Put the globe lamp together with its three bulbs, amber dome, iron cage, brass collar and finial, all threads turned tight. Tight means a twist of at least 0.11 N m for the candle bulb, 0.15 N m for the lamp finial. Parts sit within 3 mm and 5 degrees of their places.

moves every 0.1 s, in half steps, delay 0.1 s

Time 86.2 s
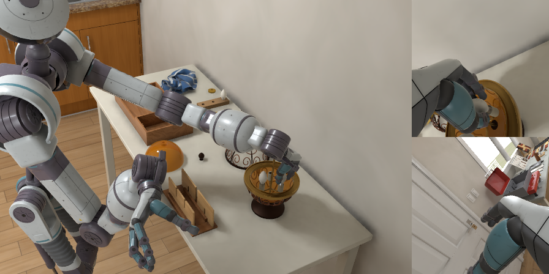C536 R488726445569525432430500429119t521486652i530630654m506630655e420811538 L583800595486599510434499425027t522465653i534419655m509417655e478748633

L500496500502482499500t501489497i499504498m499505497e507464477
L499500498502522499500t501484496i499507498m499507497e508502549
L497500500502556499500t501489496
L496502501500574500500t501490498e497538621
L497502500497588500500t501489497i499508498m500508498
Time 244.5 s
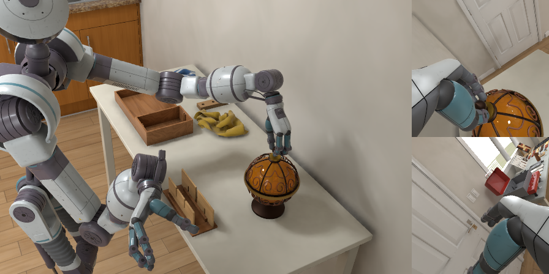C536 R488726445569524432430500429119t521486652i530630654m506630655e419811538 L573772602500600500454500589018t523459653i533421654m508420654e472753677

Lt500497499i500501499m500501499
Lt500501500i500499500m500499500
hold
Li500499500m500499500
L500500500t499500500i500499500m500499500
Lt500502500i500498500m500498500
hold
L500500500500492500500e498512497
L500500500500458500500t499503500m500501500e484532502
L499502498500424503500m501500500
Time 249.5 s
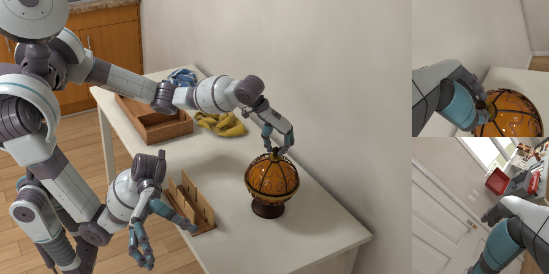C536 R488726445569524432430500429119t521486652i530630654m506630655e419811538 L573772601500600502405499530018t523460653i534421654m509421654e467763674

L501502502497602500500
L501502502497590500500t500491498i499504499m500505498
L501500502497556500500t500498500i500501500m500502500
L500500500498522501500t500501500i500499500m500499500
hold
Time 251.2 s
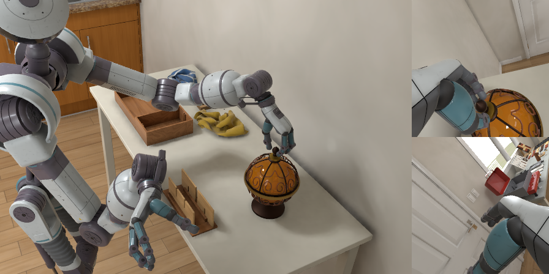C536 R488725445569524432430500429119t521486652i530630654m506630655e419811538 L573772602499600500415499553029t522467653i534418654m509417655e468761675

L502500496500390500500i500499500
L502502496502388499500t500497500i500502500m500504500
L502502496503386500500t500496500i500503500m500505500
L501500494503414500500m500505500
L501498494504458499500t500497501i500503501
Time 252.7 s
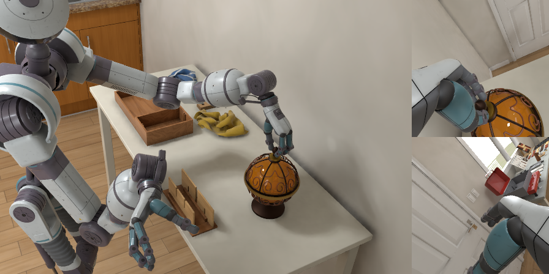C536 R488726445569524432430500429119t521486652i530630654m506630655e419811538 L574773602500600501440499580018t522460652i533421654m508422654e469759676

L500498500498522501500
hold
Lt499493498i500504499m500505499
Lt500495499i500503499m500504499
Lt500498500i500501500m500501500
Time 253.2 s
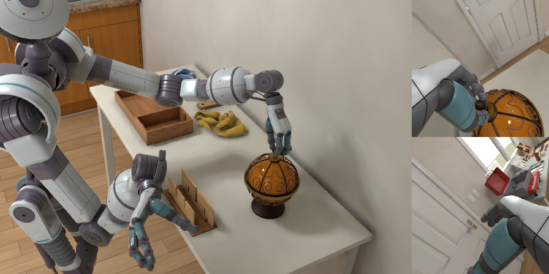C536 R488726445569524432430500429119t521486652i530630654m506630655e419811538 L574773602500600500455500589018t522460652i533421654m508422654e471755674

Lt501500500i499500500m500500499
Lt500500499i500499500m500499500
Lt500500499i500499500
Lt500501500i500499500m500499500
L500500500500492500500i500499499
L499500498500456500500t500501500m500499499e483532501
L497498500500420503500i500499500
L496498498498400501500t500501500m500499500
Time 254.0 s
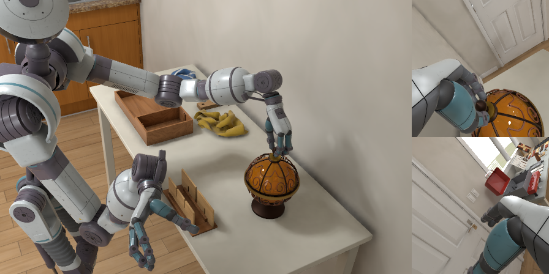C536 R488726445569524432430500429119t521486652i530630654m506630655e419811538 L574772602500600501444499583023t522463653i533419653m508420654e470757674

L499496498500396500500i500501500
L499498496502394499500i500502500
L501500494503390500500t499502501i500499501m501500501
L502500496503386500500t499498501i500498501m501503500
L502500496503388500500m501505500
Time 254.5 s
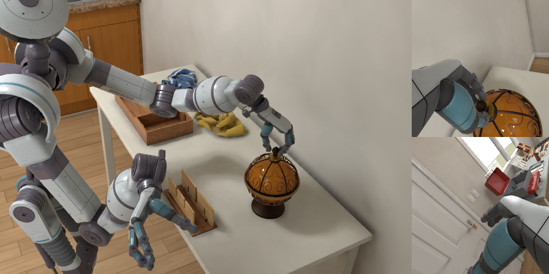C536 R488726445569524432430500429119t521486652i530630654m506630655e419811538 L573772601499600499400499506025t522464653i534418654m508418654e467766668

L500500497502418499500t500497499i500503499m500502499
Lt501492498i500506499m499504499
L498504501504522499500t502486496i499509498m499507497
L500506503504574499500t501488497i499506499
L499506506502604499500t501490497
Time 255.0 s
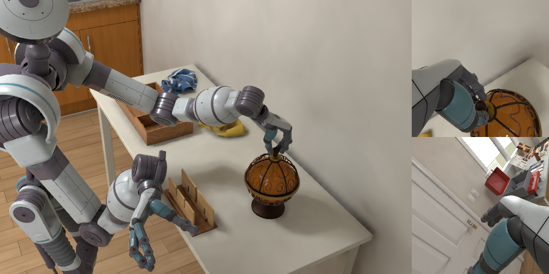C536 R488726445569524432430500429119t521486652i530630654m506630655e419811538 L574772601500600499409500458019t521461653i533421654m509420655e469766657

L499506506500612500500t501489497i499505499m500507498
L501504504497610500500t500487496i499506498m500508497
L501504504497608500500t500487496i499507498
L500504503497604500500
L502504503498604501500t500487496
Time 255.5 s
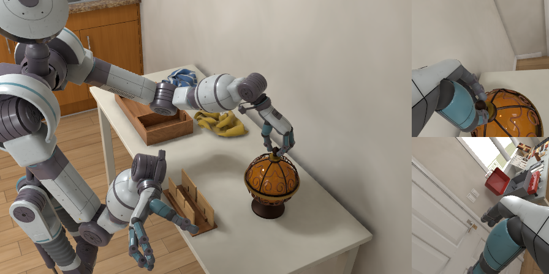C536 R488726445569524432430500429119t521486652i530630654m506630655e419811538 L573772601500600501413499549018t522460652i533421654m508421654e467764673

L501502502498588501500t500492498i499504499m500505498
L503502500497550500500t500499500i500501500m500501500
L500502500498518501500t500501500i500499500m500499500
hold
L500502500498500501500t500501500i500499500m500499500
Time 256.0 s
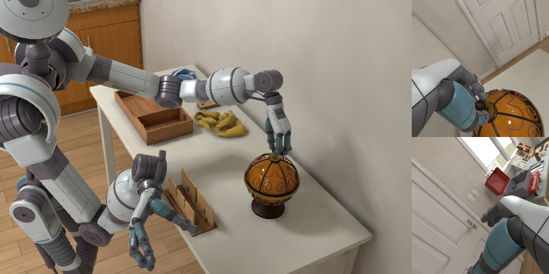C536 R488726445569524432430500429119t521486652i530630654m506630655e419811538 L574772602500600501455500589020t522461653i534421654m508420654e471756673

Li500498500m500499500
Lt500501500m500498500
hold
L500500500500486500500i500501500
L500500500501450502500
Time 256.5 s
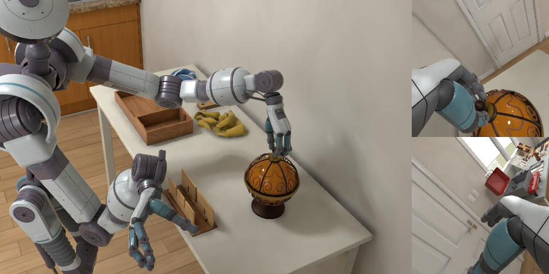C536 R488726445569524432430500429119t521486652i530630654m506630655e419811538 L573772602500600500455500589024t522463653i534419654m508418654e471756673

L499498498501418502500m500501500
L498496497500402500500
L498496497499398498500
L499498496500394500500
L502500496501390502500t499502501i500499500m501501500
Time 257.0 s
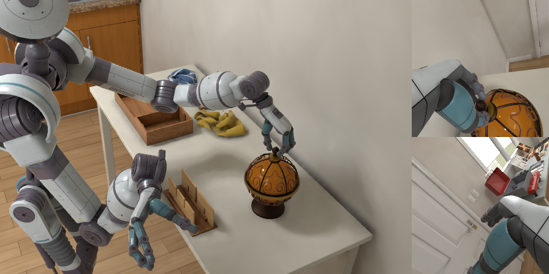C536 R488725445569524432430500429119t521486652i530630654m506630655e419811538 L573772602499600500409499542023t522463653i534419654m508418654e467764674

L502500496503386500500t499498501m501500500
L502500496503388500500t500498500i500501500m500501500
L499498496504422499500t501491498i499505500m500505499
L500498497504468499500t502485495i499508498m499508497
L500504503504528499500t502484495i499508498m500509497
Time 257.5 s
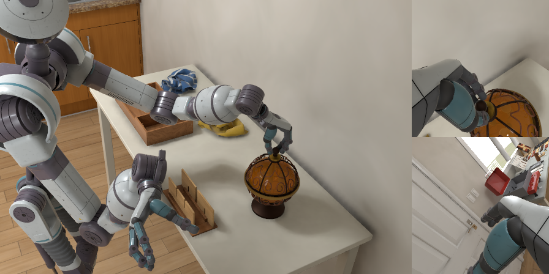C536 R488726445569524432430500429119t521486652i530630654m506630655e419811538 L574772601500600498411499455022t521462653i534420654m509419655e469765656

L498506504502578499500t501486496i499507498e487508571
L499506506500606500500m500508497
L499506506500614500500t501486496i499507498m500509497
L501504504497610500500
L501504504497606500500
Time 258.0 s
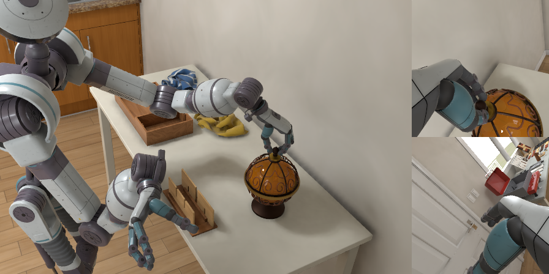C536 R487725445569524432430500429119t521486652i530630654m506630655e419811538 L573772601500600501401499515018t522460652i534422654m509420654e467765670

L502504503497604500500
L501504502497602500500
L501504502497584500500t500491498i499504499m500505498
L501504502498548501500t500499500i500501500m500501500
L500504500t500501500i500499500m500499500
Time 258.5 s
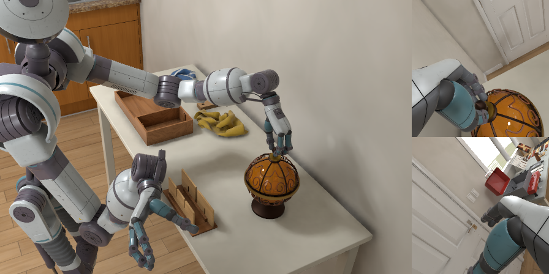C536 R488726445569524432430500429119t521486652i530630654m506630655e419811538 L573772602501600501448500586018t522460652i534422654m509421654e470757675

hold
Lt500501500i500499500m500499500
Li500499500m500499500
Lt500502500i500498500m500498500
Li500498500
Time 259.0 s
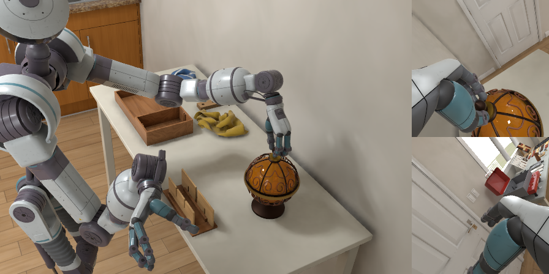C536 R488726445569524432430500429119t521486652i530630654m506630655e419811538 L573773602500600500454500589023t522462653i534420654m509418654e471756674

hold
Lt500501500
L500500500500486500500t500502500m500501500e493514498
L500498500500448500500
L499500498500414500500t500502500e472546504
L499496498500400500500t500502500i499499500
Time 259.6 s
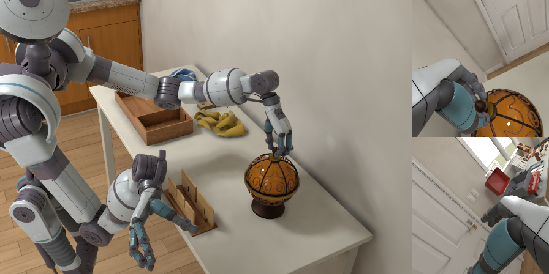C536 R488726445569524432430500429119t521486652i530630654m506630655e419811538 L574773602499600501435499576027t522465653i534418654m509418654e470758674

L498496497500396500500
L499498496500392500500m500499500
L502502496500390500500m500501500
L502500496503388500500t500496501i500503501m500501500
L502500496503392500500m500501500
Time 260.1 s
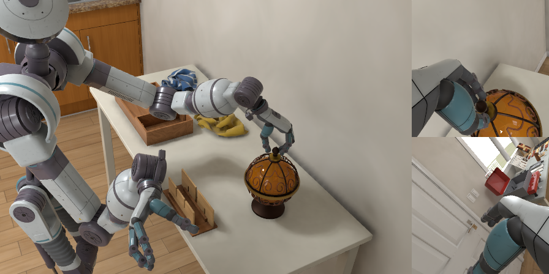C536 R488726445569524432430500429119t521486652i530630654m506630655e419811538 L573772601499600498400499492029t521467653i533417654m509418654e466767667

L502500496503426500500t500496500i500504500
L502500499504472499500m500502499
L500504503504534499500t500492498i500505499m500506499
L496506505502582499500t501487496i499507498m500509497e486510577
L496506508500608500500t501485496i499507498
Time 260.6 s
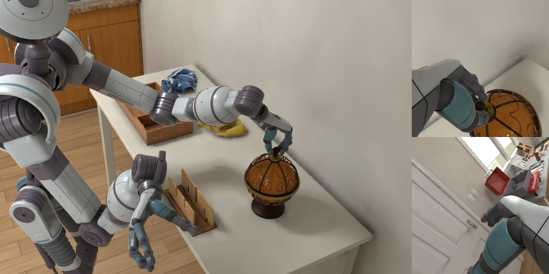C536 R488726445569524432430500429119t521486652i530630654m506630655e419811538 L574772600500600500408500461021t522462653i533422655m509419654e468766657

L498504507500612500500t500485495m499509497
L499502506499610498500t499486496i499507498
L501504504497606500500
L502502506497604500500
L502502506497604500500
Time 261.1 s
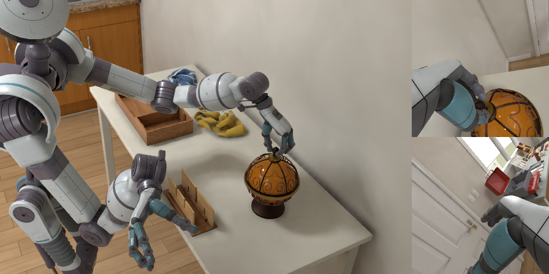C536 R488726445569524432430500429119t521486652i530630654m506630655e419811538 L573772601500600502419499559017t523460652i533423654m508420654e467763674

L502502503497582500500t498487496i499506498
L504502502497544502500
Lt498488496i499505498m500508497
hold
L501502502
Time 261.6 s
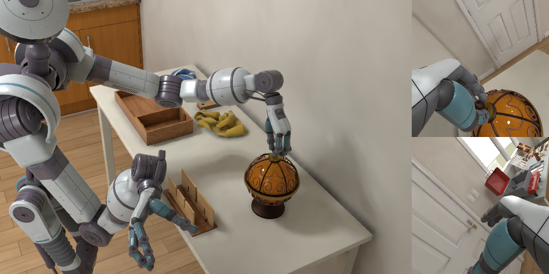C536 R488726445569524432430500429119t521486652i530630654m506630655e419811538 L573772602500600500455500589018t523460653i533423654m508420654e471756673

Lt499494499i500503500m500504499
Lt500500501i500500501m499500500
Lt500501500i500499500m500499500
hold
Lt500501499i500499499m500499499
Li500499500m500499500
Lt500502500i500498500m500498500
Li500498500
L500500500500478500500m500499500
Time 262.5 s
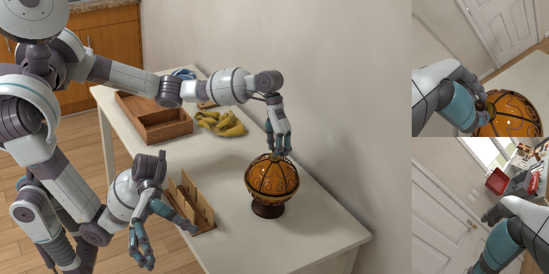C536 R488726445569524432430500429119t521486652i530630654m506630655e419811538 L573773602499600500455500589023t523463652i534421654m508418654e471756673

L500498500500442500500m500501500
L499498498500414500500t500501500
L498496497500402500500
L499496496500396500500
L501498494500392500500
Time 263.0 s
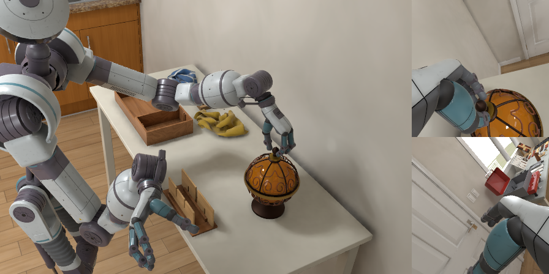C536 R488725445569524432430500429119t521486652i530630654m506630655e419811538 L573772602499600500416499555025t523464653i534419654m508418654e467762675

L501500494503390500500t498501501i500498501m501501501
L501502494503388500500t498497501m501504501
L501500494503394500500
L499500496503430500500t500498499i500503499m500502499
L499500498504478499500t501493498i499507499m500504498
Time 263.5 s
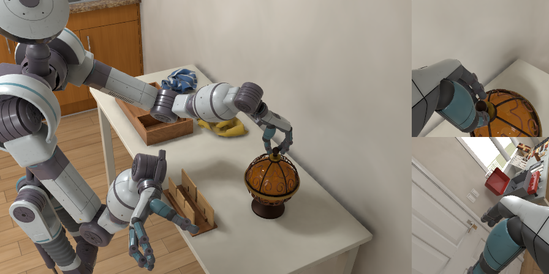C536 R488726445569524432430500429119t521486652i530630654m506630655e420811538 L574772601500600498404499471025t521464653i534417655m509420655e469766659

L500506503504540499500t501487496i499509498m499508496
L498506504503586500500t502484495i499508498m499509496
L499506506500608500500t501487496e482502587
L499504506499612498500t500486496
L501502504497610500500i499506498
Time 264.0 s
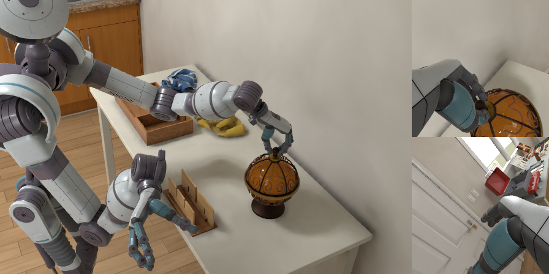C536 R487726445569524432430500429119t521486652i530630654m506630655e419811538 L573772601500600501401500489018t523460652i533422654m509421654e467766667

L501502504497606500500t498487496
L502502503497604500500
L502502503497600500500
L503502500497578500500t499493498i500503499m500504499
L503502500498542501500t501500500i500500501m500501500
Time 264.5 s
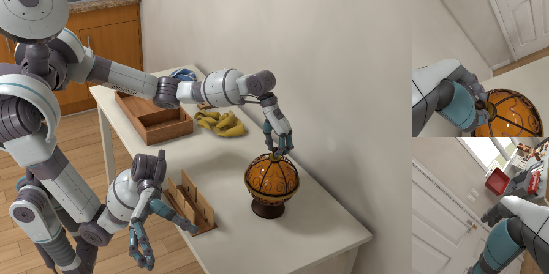C536 R488726445569524432430500429119t521486652i530630654m506630655e419811538 L573773602500600501439499580018t523460652i533422654m508421654e469758676

Li500499500m500499500
Lt500501500
Li500499500m500499500
Lt500501500i500498500m500498500
hold
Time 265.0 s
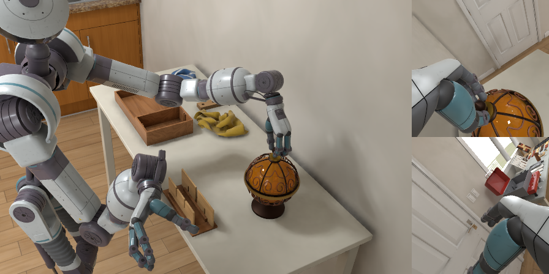C536 R488726445569524432430500429119t521486652i530630654m506630655e419811538 L574773602500600500455500589022t523463652i534420654m508419654e471755674

hold
L499498498500478500500i500501500e489520499
L499498498500438500500t499500500i500501500
L498498497500410500500
L497496500500398500500e478542494
L499496498500396500500
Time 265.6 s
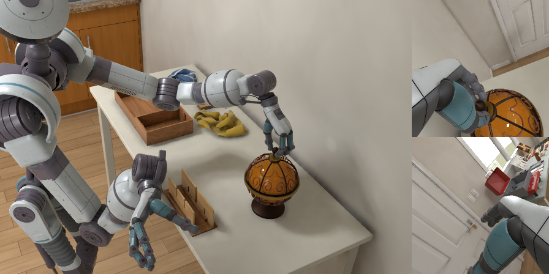C536 R488726445569524432430500429119t521486652i530630654m506630655e419811538 L574773602499600500426499568024t523463653i534420654m508418654e468761675

L499500496500392500500
L502500496500388500500t499501500i500499500m501502500
L502500496503386500500t499498500m501504500
L502500496503396500500m500504500
L500500497504434499500t500498500i500501500m500501500
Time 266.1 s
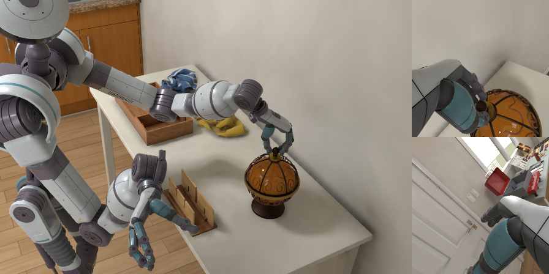C536 R488726445569524432430500429119t521486652i530630654m506630655e419811538 L574772601499600498402499478024t522463653i534419654m509419654e467767662

L499502498504484499500t501493498i499504499m500503498
L500504503503544500500t501486496i499507498m500506497
L498506504502590499500t501491498i499504499m500505498e484508581
L499504506499610498500t500495499i500502500m500504499
L499504506499612498500t500493499i500503500
